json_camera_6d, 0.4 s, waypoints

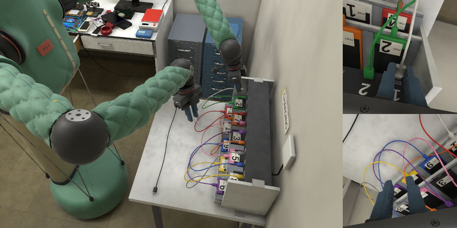R 86 9 1100, 24 78 57, 72 -54 43, 21. L 308 -121 1258, 33 66 67, 20 -75 63, 15. Base. Camera 1080, -3 -65 -76
{"right": {"position": [0.086, 0.009, 1.100], "rotation": [-0.647, -0.310, 0.696, 0.723, -0.538, 0.433], "gripper": 0.021}, "left": {"position": [0.308, -0.121, 1.258], "rotation": [-0.923, 0.074, 0.379, 0.200, -0.747, 0.634], "gripper": 0.015}, "base": [0.000, 0.000, 0.000]}

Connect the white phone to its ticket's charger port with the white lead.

{"right": {"position": [0.086, 0.009, 1.100], "rotation": [-0.648, -0.311, 0.696, 0.723, -0.539, 0.432], "gripper": 0.021}, "left": {"position": [0.316, -0.122, 1.258], "rotation": [-0.923, 0.074, 0.379, 0.200, -0.747, 0.634], "gripper": 0.000}, "base": [0.000, 0.000, 0.000]}
